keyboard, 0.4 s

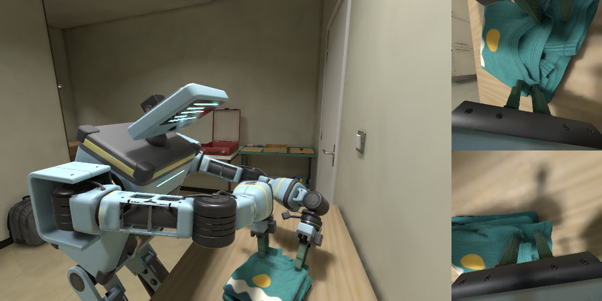R 125 504 662, 4 99 -14, 50 11 86, 32. L 224 498 586, -41 76 -50, 46 64 61, 21. Base. Camera 1346, 0 20 98, 100 2 0

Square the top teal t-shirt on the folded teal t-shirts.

R> a2 s2 i1 l1 x14 L> s1 x9
